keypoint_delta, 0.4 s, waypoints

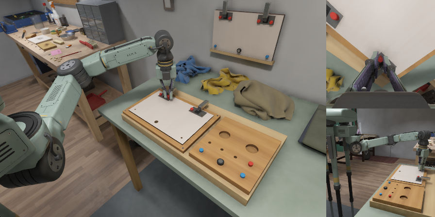R -25 486 729, -1 100 0, -100 -1 -1, 11. Base. Camera 571, -6 62 79, 100 10 0

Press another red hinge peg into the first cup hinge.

R499514500498500500508501500
